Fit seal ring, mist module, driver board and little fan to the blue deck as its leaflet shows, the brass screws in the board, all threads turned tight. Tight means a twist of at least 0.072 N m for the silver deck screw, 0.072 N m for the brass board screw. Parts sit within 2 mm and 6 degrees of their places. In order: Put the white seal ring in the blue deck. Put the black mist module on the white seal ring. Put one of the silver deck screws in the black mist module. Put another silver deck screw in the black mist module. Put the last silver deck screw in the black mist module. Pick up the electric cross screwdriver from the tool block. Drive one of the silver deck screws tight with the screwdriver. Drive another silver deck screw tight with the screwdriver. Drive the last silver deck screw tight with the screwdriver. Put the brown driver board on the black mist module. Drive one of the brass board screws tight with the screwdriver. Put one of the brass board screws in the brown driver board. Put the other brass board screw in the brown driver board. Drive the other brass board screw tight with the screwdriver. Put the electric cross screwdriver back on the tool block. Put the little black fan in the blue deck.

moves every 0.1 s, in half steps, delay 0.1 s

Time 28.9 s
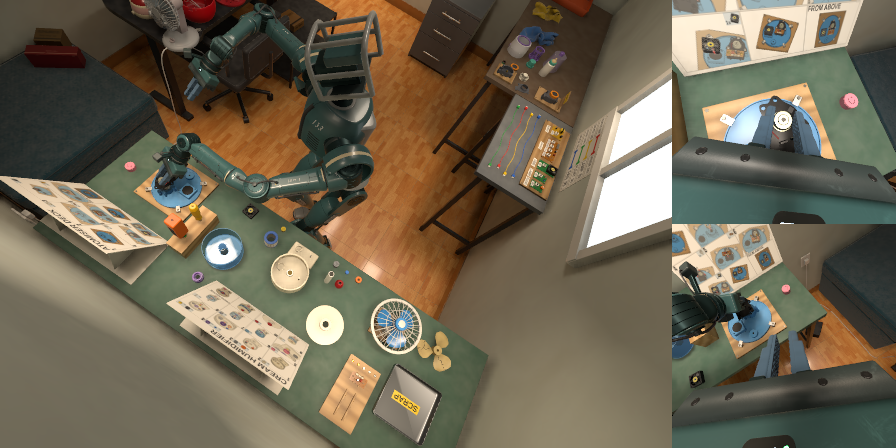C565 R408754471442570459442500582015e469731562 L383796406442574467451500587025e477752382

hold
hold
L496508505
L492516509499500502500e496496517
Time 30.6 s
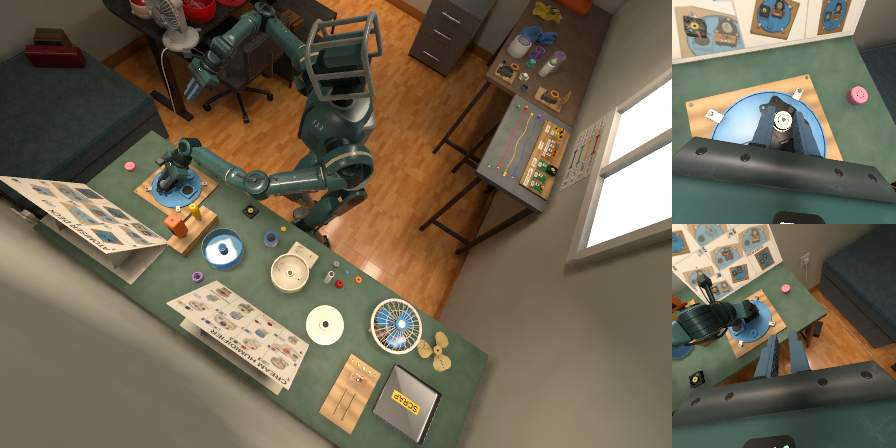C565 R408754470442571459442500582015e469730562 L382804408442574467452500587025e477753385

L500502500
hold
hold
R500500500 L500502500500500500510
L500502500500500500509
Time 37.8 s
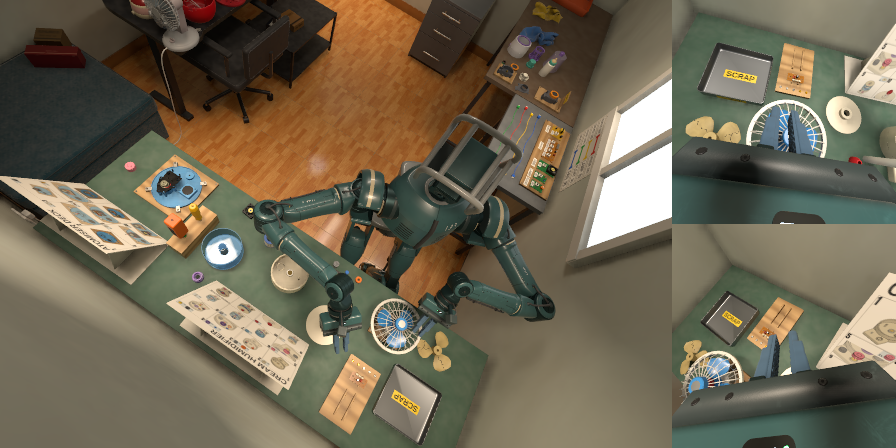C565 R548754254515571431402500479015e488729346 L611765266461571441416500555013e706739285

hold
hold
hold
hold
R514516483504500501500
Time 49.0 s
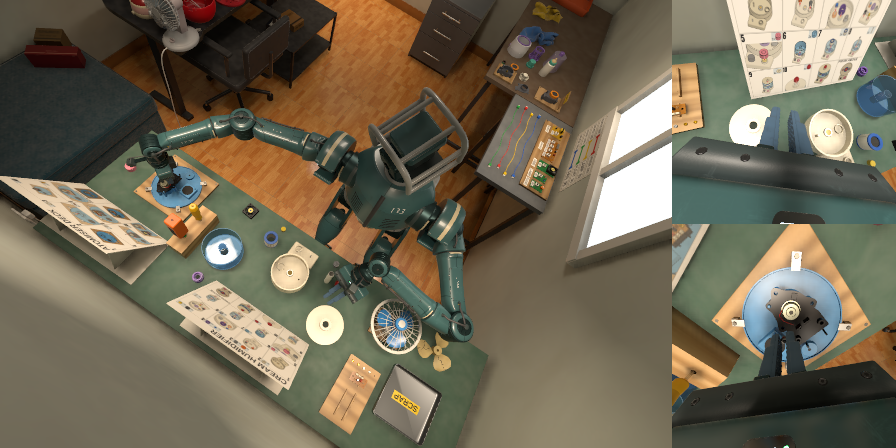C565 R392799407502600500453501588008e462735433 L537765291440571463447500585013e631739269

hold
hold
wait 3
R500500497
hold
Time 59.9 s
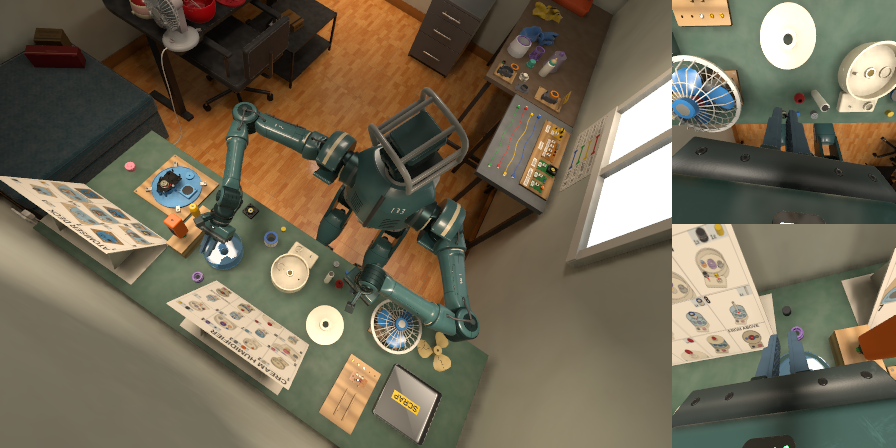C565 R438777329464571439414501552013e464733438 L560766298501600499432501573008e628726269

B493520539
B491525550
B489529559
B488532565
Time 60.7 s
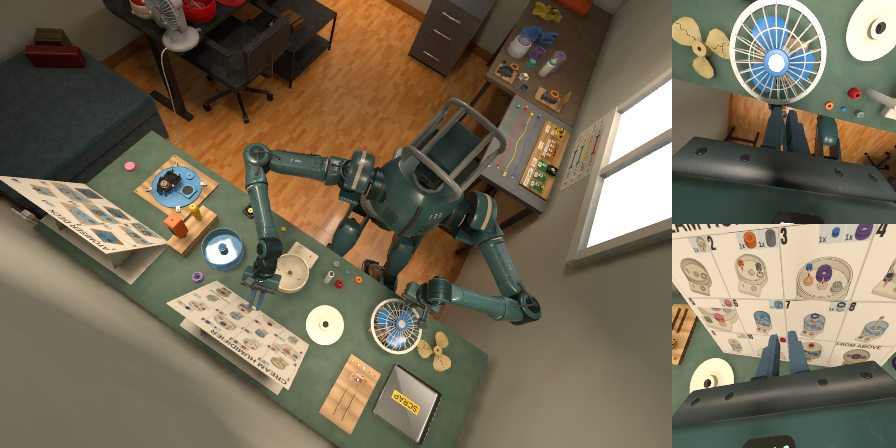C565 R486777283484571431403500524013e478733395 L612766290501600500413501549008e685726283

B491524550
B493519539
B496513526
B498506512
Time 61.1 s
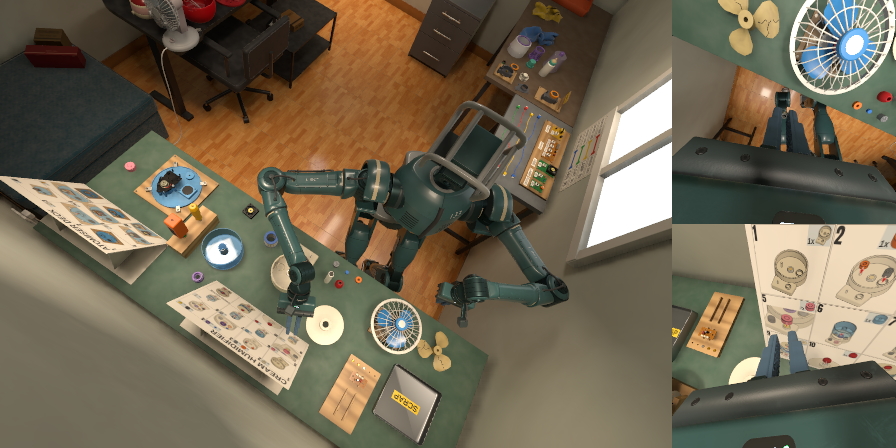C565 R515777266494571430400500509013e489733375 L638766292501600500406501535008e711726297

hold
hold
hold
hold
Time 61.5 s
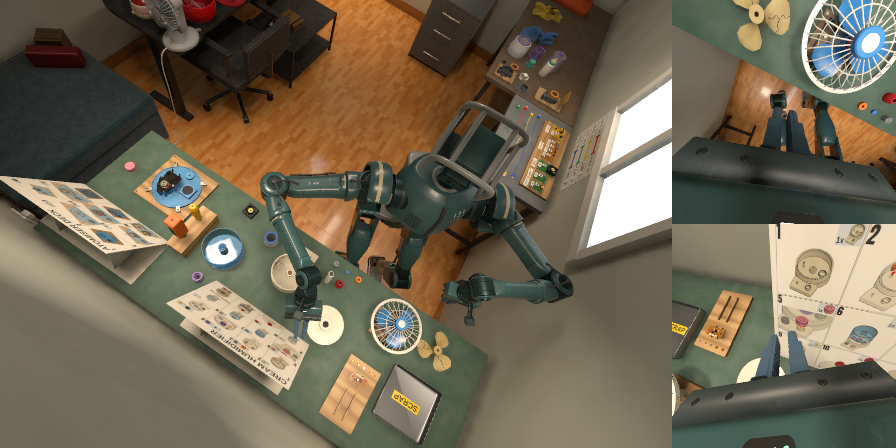C565 R518777264496571430400501507013e491733373 L641766293501600500406501533008e715726299

R520510488504498501500
R542524477510496500500
R563536466517492498500
R576540463524490499500
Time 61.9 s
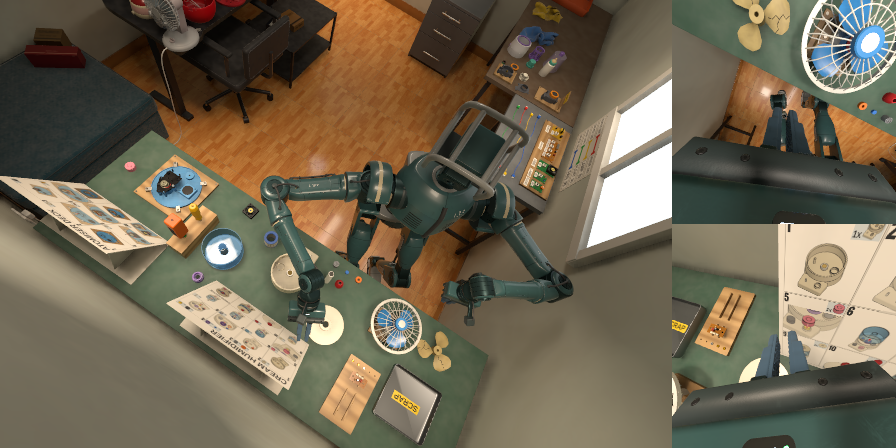C565 R523779262497573432400500505013e492734368 L641766293501600500406501533008e715726299

R580538462528486500500
R581534463530484501500
R579532466530486501500e545496403
R573528469532486502500
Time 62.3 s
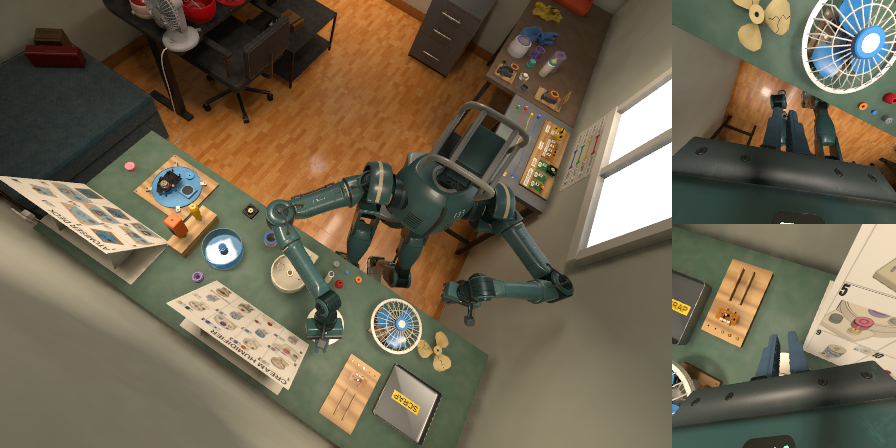C565 R539787254503585448400500495013e498735348 L641766293501600500406501533008e715726299

R572526471530486504500
R573524474530486504500
R574526475530484504500
R578526473531484507500
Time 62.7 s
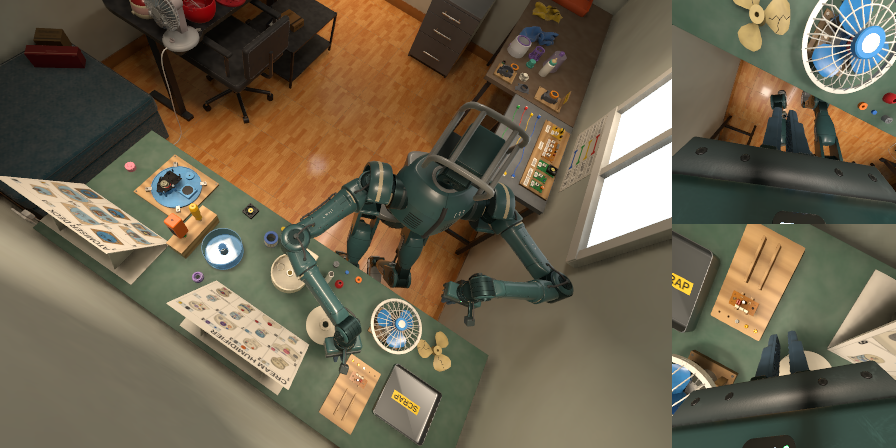C565 R555793248504595469401500485013e510735328 L641766293501600500406501533008e715726299

R581530473529486508500
R585536474528486507500
R577544477522488505500
R566550481516492505500
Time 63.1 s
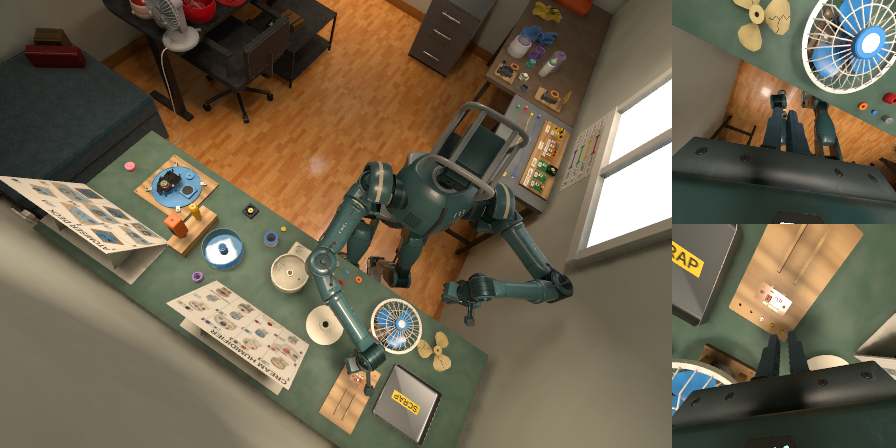C565 R572800243502600491403500474013e531737312 L641766293501600500406501533008e715726299

R540548489509496505500
R517540495505498504500
R501524498
hold
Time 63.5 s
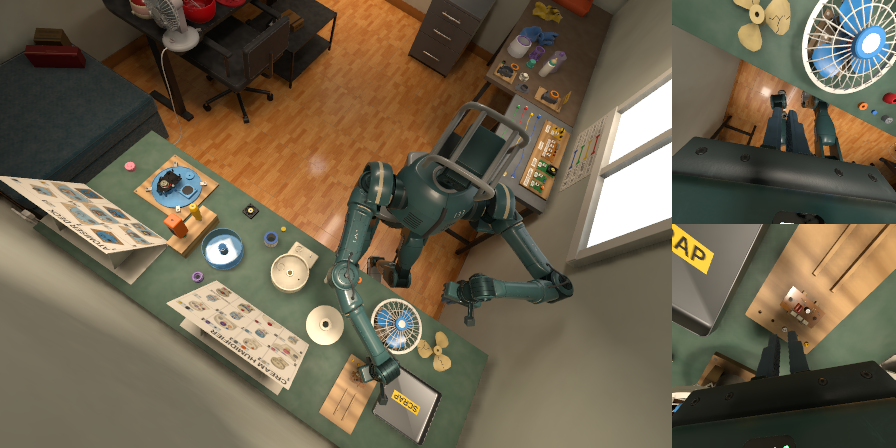C565 R582810240499600500405499470013e547742306 L641766293501600500406501533008e715726299

R500500500498500499500
hold
hold
hold
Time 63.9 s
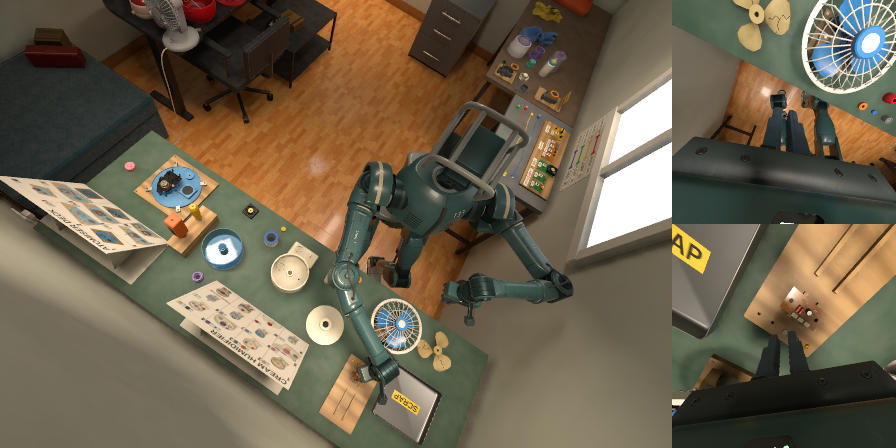C565 R582811241499600500405499470013e547743306 L641766293501600500406501533008e715726299

hold
R499500502
R497500500
R497500500
hold
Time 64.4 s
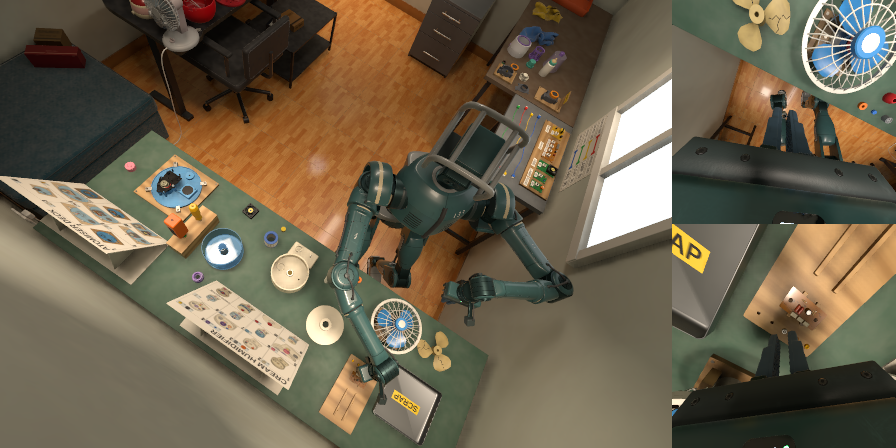C565 R582811241499600500405499470013e546743306 L641766293501600500406501533008e715726299

hold
R499514502
R499526502503500500500
R499528502
R502524501
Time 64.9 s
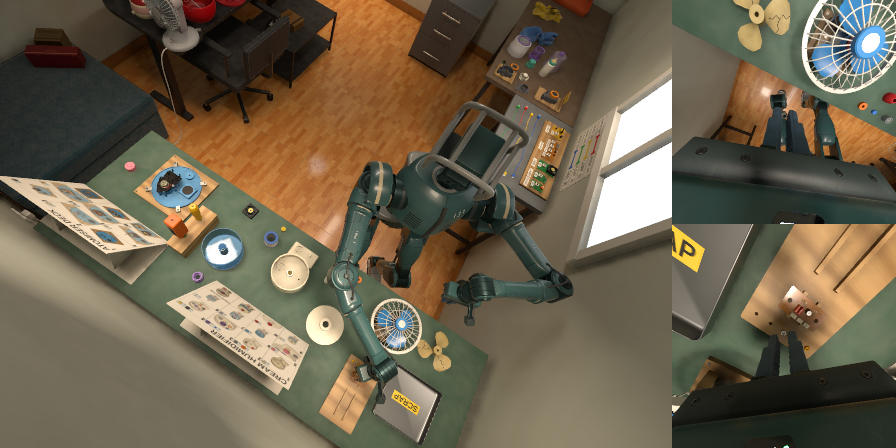C565 R582813241499600501405500470013e547744306 L641766293501600500406501533008e715726299

R502520501
R500518500
R498510499500502500500
hold
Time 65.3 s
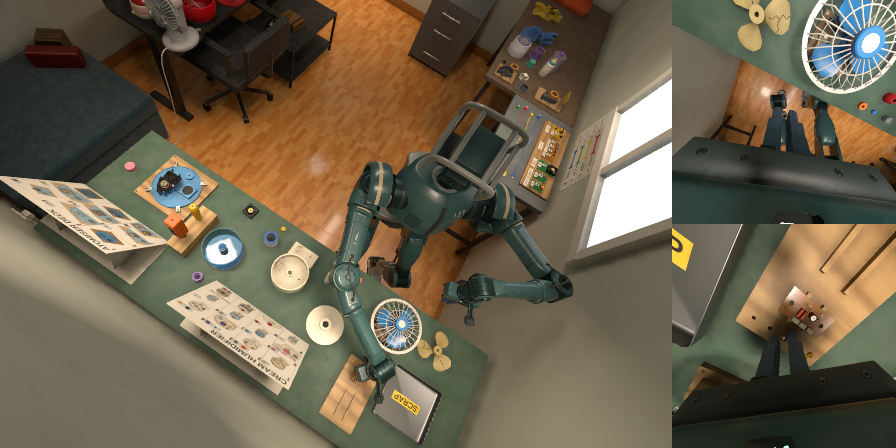C565 R582818241500600501405500470013e548747306 L641766293501600500406501533008e715726299

hold
R500502500500500500497
hold
R500502500500500500497
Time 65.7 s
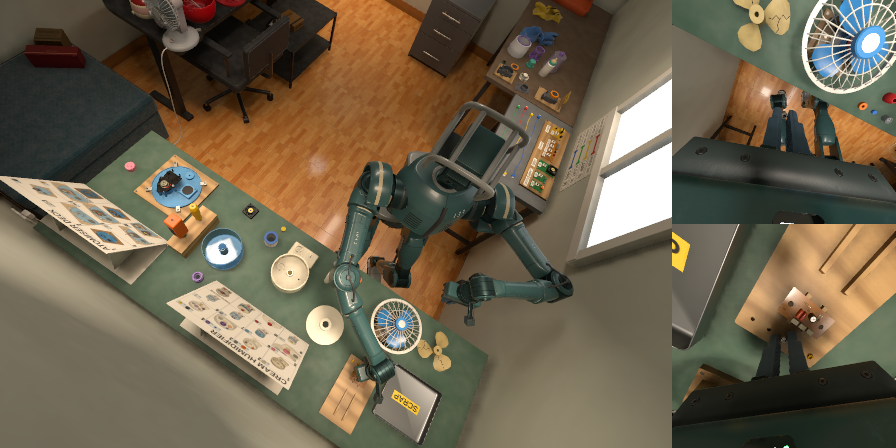C565 R582818241500600501404500471010e549747306 L641766293501600500406501533008e715726299

hold
hold
hold
R500484500
R497466503
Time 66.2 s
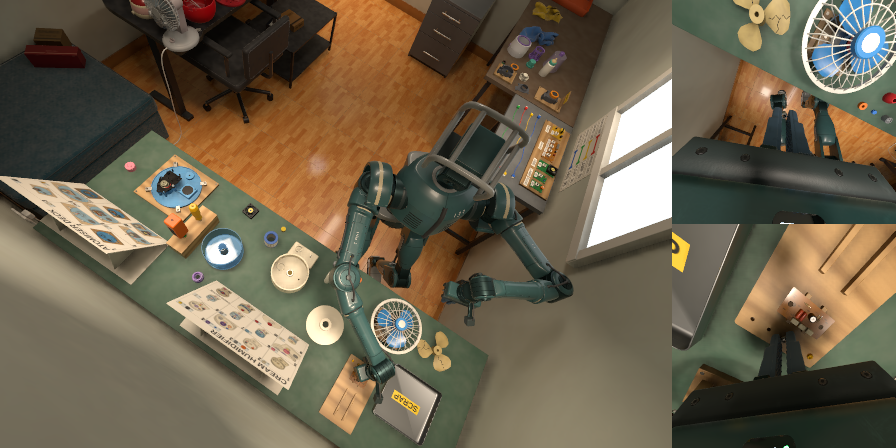C565 R582818241499600501404500471008e549747306 L641766293501600500406501533008e715726299

R484454510500498500500
R470452525500496500500
R454454545501496498500
R447454565501494498500
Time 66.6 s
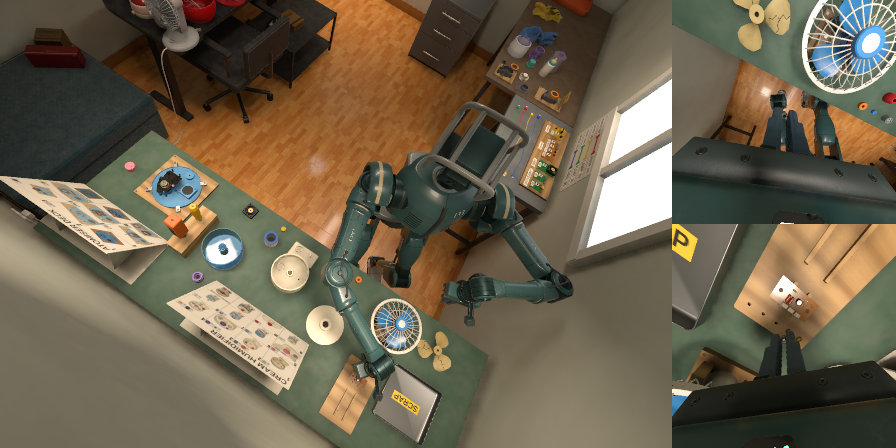C565 R577809244499600501405500469008e542742308 L641766293501600500406501533008e715726299

R453454578500492500500
R465450585500490500500
R481450590503488500500
R493450592503488500500
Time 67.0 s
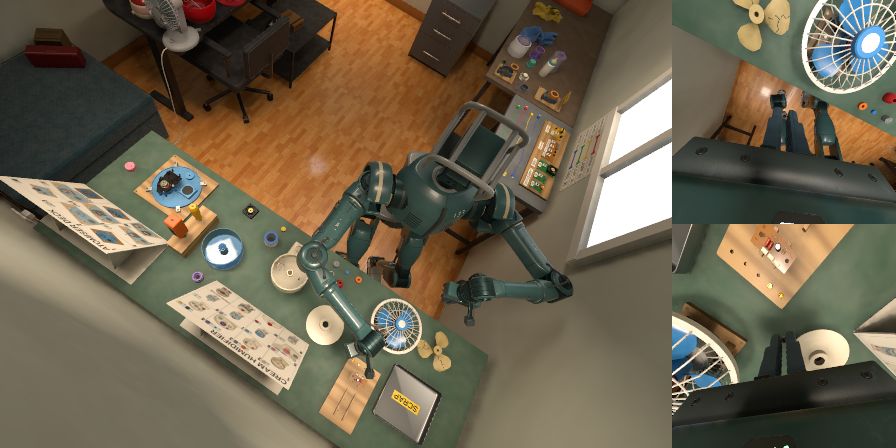C565 R568798261499600500407500463008e522737318 L641766293501600500406501533008e715726299

R503448592503488500500e452470544
R510448590503490500500
R517446591501490498500
R521450589503490500500
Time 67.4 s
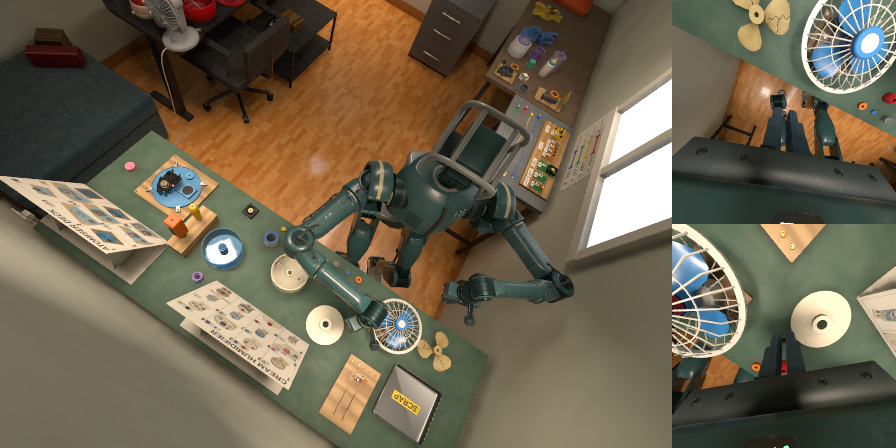C565 R568787280499600501410500455008e511731328 L641766293501600500406501533008e715725299

R523450586503492500500
R524456581503494500500
R519470566502496501500
R512484546502496501500
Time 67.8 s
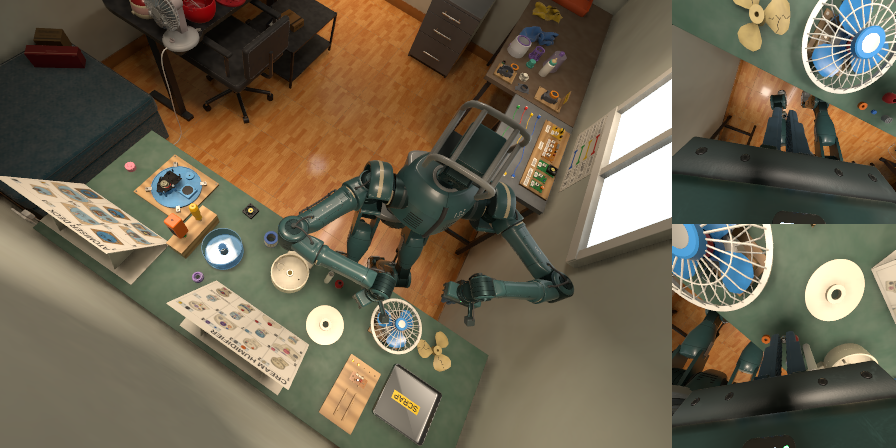C565 R573777298499600501413500450008e507727333 L641766293501600500406501533008e715726299

R507494523
R504498508501500498500
hold
R500500500
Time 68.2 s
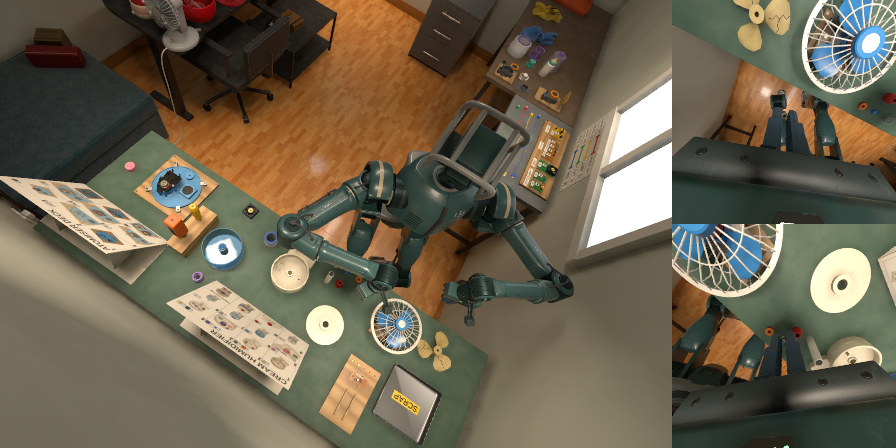C565 R574776302499600501414500450008e506726335 L641766293501600500406501533008e715726299

hold
B500499499
B500497497
B500494496
B500492494
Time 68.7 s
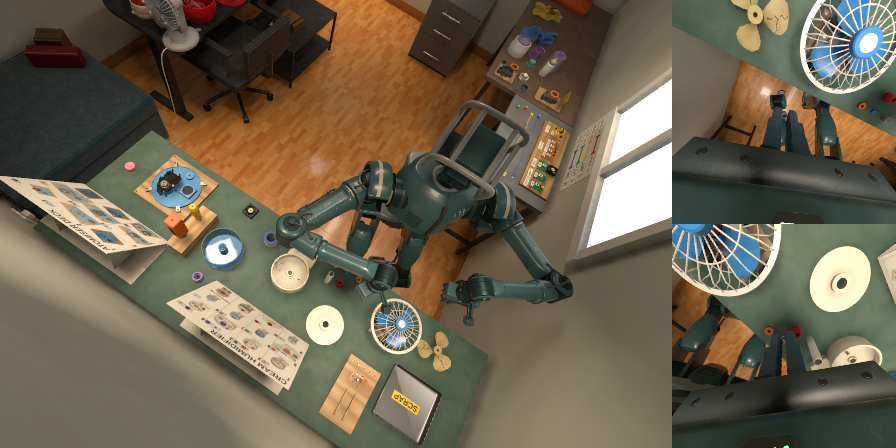C565 R573776303499600501413500450008e505726335 L640766293501600500406501534008e714726298

B500490493
B500489491
B500487489
B500485487
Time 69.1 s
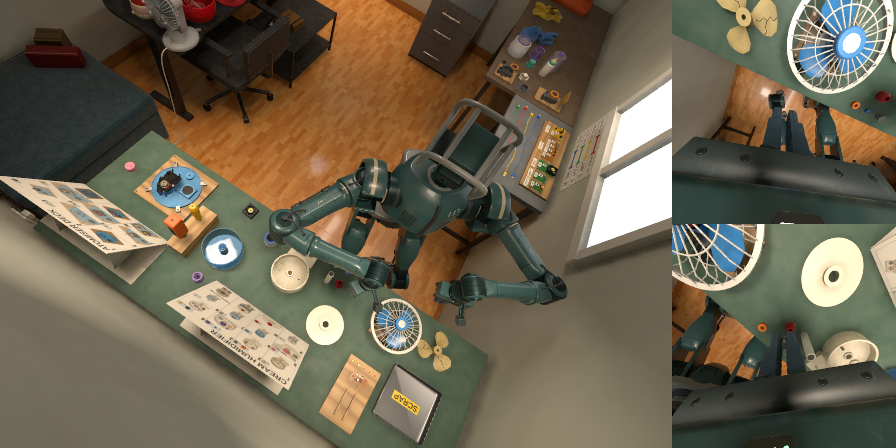C565 R566776304499600501412500452008e500726338 L634766293501600500407501536008e708726297

B500483487
B500480485
B500478483
B500477482
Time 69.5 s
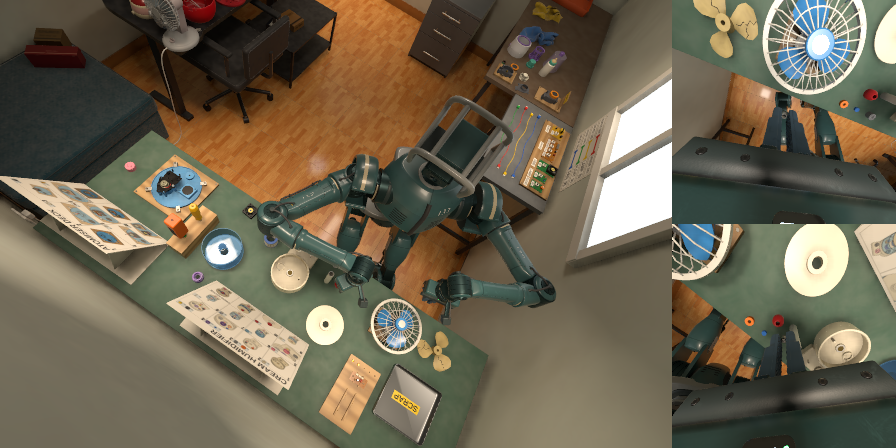C565 R555776308499600501410500456008e491726344 L622766293501600500408501540008e697726295

B500475480
B500474479
B500472478
B500470477
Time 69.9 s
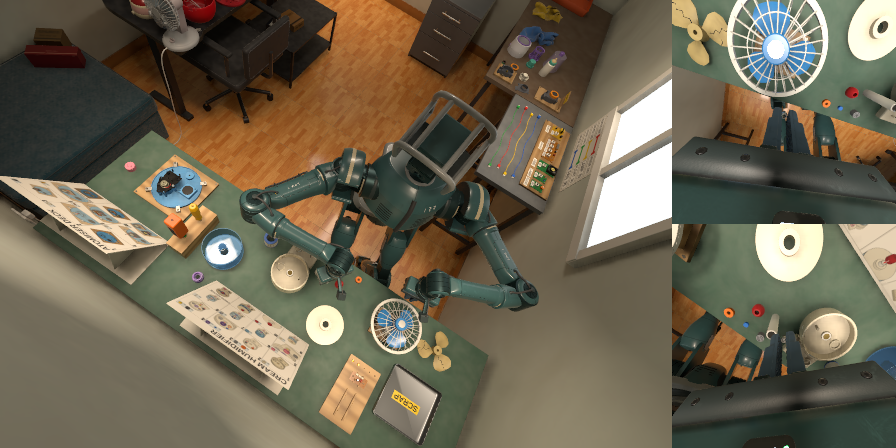C565 R540776313500600501408500461008e478726353 L605766295501600500411501545008e681726292

B500468475
B499467474
B499467473
B499465472
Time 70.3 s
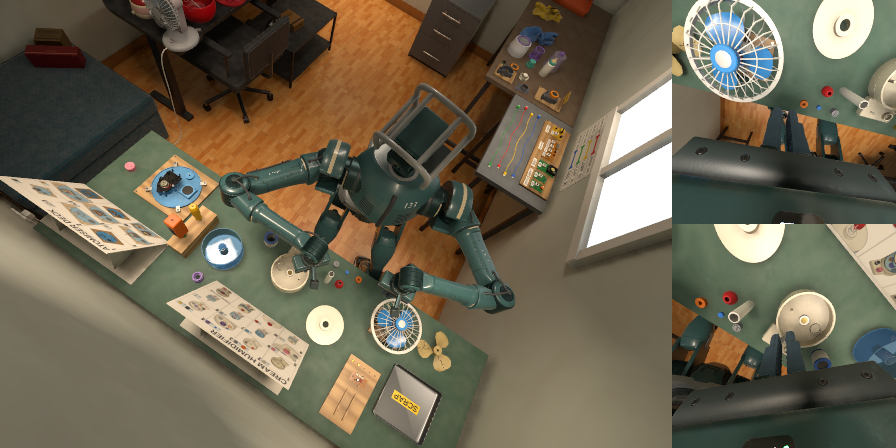C565 R521776322500600501405500468008e463726365 L585766298501600500414501552008e661726290

B500464471
B500463471
B500462470
B499461469
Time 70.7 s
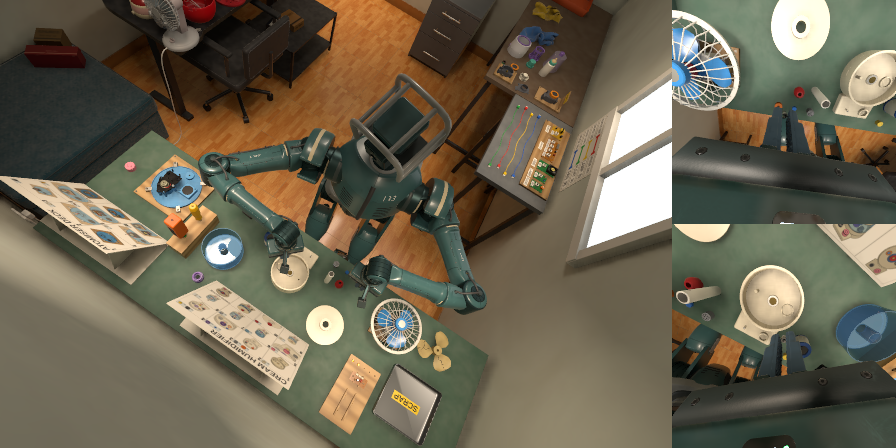C565 R500776333500600501403500477008e447726381 L562766304501600499419501559008e637726289

B499460468
B499460468
B500459468
B500459468
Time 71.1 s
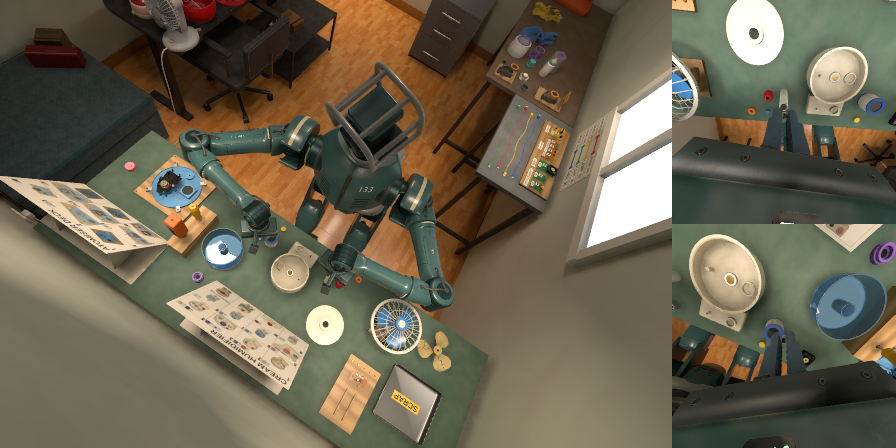C565 R479776347500600501401500486008e430726400 L538766313501600499425501566008e611726290

B499459468
B499459467
B499459467
B499459468
